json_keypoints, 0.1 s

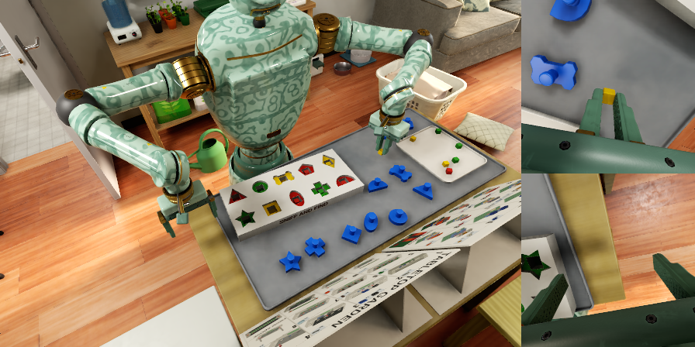R 439 -399 122, 0 0 -100, 1 -100 0, 110. L 451 251 68, 0 0 -100, -98 -18 0, 16. Base. Camera 959 -399 789, -63 26 -73, 46 88 -9
{"right": {"points": [439.6, -398.5, 241.6, 438.7, -334.0, 121.4, 440.2, -463.9, 121.8]}, "left": {"points": [450.9, 250.5, 187.9, 433.4, 247.7, 67.9, 468.3, 254.0, 67.9]}, "base": [0.0, 0.0, 0.000]}

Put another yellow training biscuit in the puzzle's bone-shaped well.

{"left": {"points": [441.4, 211.9, 188.4, 424.6, 205.6, 68.5, 457.0, 216.9, 68.3]}, "base": [0.0, -0.1, 0.000]}
